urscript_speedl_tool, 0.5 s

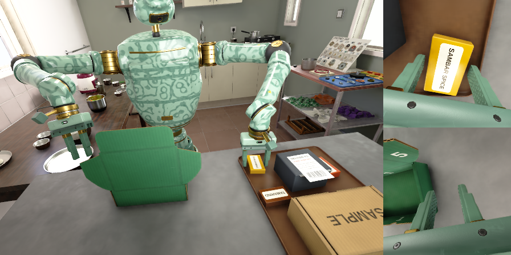R -370 347 481, 19 92 -34, -98 18 -6, 34. L 202 487 556, 0 100 -1, -100 0 7, 66. Base. Camera 509, -4 50 87, 100 7 0

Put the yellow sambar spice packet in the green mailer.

speedl(in_tool([0.000, 0.000, 0.000, 0.00, 0.00, 0.00]), a=5) # right
rq_move(177) # right
speedl(in_tool([-0.001, 0.000, 0.000, 0.00, 0.00, 0.00]), a=5) # left
rq_move(124) # left
set_base([0.000, 0.000, 0.000])
